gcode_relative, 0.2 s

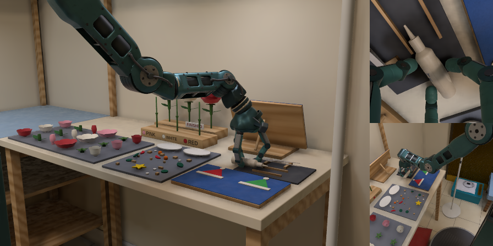R 618 -87 25, 4 1 -100, -70 72 -2, 45, tips 0 -31 153, 27 16 152, -27 15 153. Base. Camera -219 -875 387, 59 78 -21, 79 -61 -2

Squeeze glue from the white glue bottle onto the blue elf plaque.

G91 G1 X-0.6 Y-0.1 Z-4.2
